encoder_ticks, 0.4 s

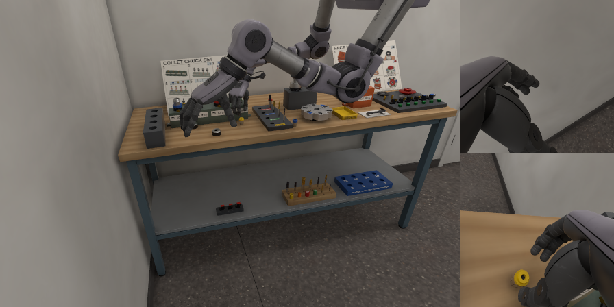R joints -12 26 103 52 -63 -49, 373 -323 892, -1 1 -100, 67 74 0, 47, tips 15 16 124, 23 77 125, 5 78 125, -11 40 66, -27 37 59. L joints 20 -3 102 -3 -85 -1, 569 255 1085, 0 0 -100, -100 0 0, 96, tips 15 12 123, 26 -105 124, 5 -106 125, -16 -106 122, -40 -102 103. Torso joints 635. Base. Camera 612 882 1357, -12 -86 -49, -98 17 -5
1906,2342,3216,2645,1331,1492,47,15,16,124,23,77,125,5,78,125,-11,40,66,-27,37,59,2275,2015,3204,2017,1086,2041,96,15,12,123,26,-105,124,5,-106,125,-16,-106,122,-40,-102,103,635,0,0,2048

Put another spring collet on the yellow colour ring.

1902,2332,3209,2630,1350,1499,47,15,16,124,23,78,126,5,77,125,-11,40,66,-27,37,59,2275,2016,3204,2017,1085,2041,96,15,12,123,26,-105,124,5,-106,125,-16,-106,122,-40,-102,103,635,0,0,2048
